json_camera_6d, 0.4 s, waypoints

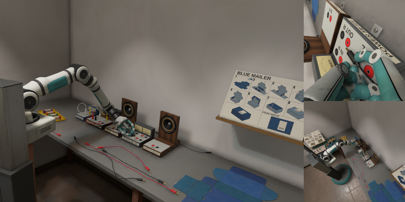R -150 233 1654, 68 71 -19, -17 41 90, 25, tips 0 24 110, 15 -7 146, -16 -18 81, -9 11 146, -16 -5 147. Base. Camera 787, 9 -95 -30
{"arm": {"position": [-0.150, 0.233, 1.654], "rotation": [-0.711, 0.577, -0.402, -0.175, 0.409, 0.895], "gripper": 0.025, "thumb": [0.000, 0.024, 0.110], "index": [0.015, -0.007, 0.146], "middle": [-0.016, -0.018, 0.081], "ring": [-0.009, 0.011, 0.146], "little": [-0.016, -0.005, 0.147]}, "base": [0.000, 0.000, 0.000]}

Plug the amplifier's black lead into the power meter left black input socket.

{"arm": {"position": [-0.151, 0.239, 1.654], "rotation": [-0.716, 0.571, -0.403, -0.179, 0.408, 0.895], "gripper": 0.020, "thumb": [0.000, 0.028, 0.100], "index": [0.008, 0.002, 0.142], "middle": [-0.012, -0.017, 0.093], "ring": [0.001, 0.006, 0.142], "little": [-0.015, -0.005, 0.147]}, "base": [0.000, 0.000, 0.000]}
